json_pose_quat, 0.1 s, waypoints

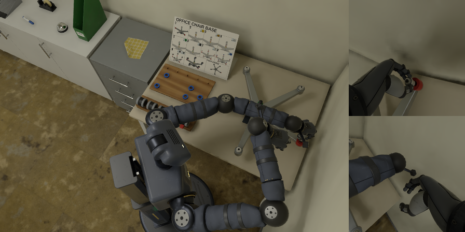R 530 -39 1099, 0 0 -100, 94 -34 0, 35, tips 15 22 124, 24 72 126, 7 72 126, -10 40 66, -21 39 60. L 741 -5 915, 0 0 -100, -100 4 0, 18, tips 16 -29 124, 25 -61 126, 6 -63 125, -10 -43 56, -22 -42 51. Base. Camera 91 -404 2300, 4 47 -88, 95 -29 -11
{"right": {"position": [0.530, -0.039, 1.099], "rotation": [0.000, -0.819, -0.573, -0.001], "gripper": 0.035, "thumb": [0.015, 0.022, 0.124], "index": [0.024, 0.072, 0.126], "middle": [0.007, 0.072, 0.126], "ring": [-0.010, 0.040, 0.066], "little": [-0.021, 0.039, 0.060]}, "left": {"position": [0.741, -0.005, 0.915], "rotation": [0.002, 0.694, -0.720, -0.001], "gripper": 0.018, "thumb": [0.016, -0.029, 0.124], "index": [0.025, -0.061, 0.126], "middle": [0.006, -0.063, 0.125], "ring": [-0.010, -0.043, 0.056], "little": [-0.022, -0.042, 0.051]}, "base": [0.000, 0.000, 0.000]}

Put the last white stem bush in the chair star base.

{"right": {"rotation": [0.001, -0.818, -0.576, 0.002], "thumb": [0.015, 0.021, 0.124], "middle": [0.007, 0.073, 0.126], "ring": [-0.010, 0.040, 0.065]}, "left": {"position": [0.740, -0.007, 0.910], "rotation": [0.001, 0.689, -0.724, 0.000], "gripper": 0.004, "thumb": [0.018, -0.047, 0.118], "index": [0.022, -0.052, 0.123], "middle": [0.006, -0.055, 0.121], "ring": [-0.010, -0.044, 0.056], "little": [-0.021, -0.041, 0.051]}}
